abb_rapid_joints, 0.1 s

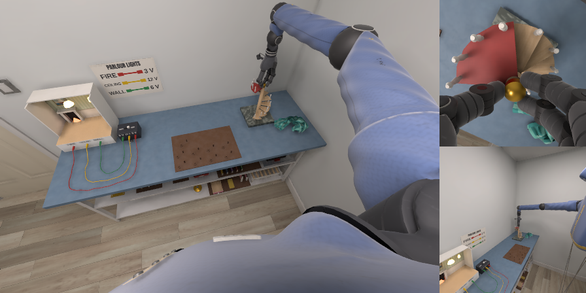R joints 84 36 -89 43 -85 -2 160, 975 -527 282, 0 0 -100, 45 -89 0, 14, tips 0 -20 176, 15 18 178, -15 17 178. Torso joints 929. Base. Head -14 54. Camera 130 -27 934, 56 -14 -82, -25 -97 0
MoveAbsJ [84.2,36.3,-89.0,43.2,-84.6,-2.0,160.3], vmax, fine, tool0;
g_MoveTo 14.3;
Set_thumb [0.0,-19.6,176.3];
Set_index [15.2,17.8,177.8];
Set_middle [-15.2,16.6,177.8];
Set_torso [928.8];
Set_base [0.0,0.0,0.0];
Set_head [-14.4,54.3];

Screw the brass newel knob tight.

MoveAbsJ [85.2,36.3,-91.6,43.6,-83.7,0.5,160.3], vmax, fine, tool0;
g_MoveTo 0.3;
Set_thumb [0.0,-17.6,176.3];
Set_index [15.2,15.8,177.8];
Set_middle [-15.2,15.6,177.8];
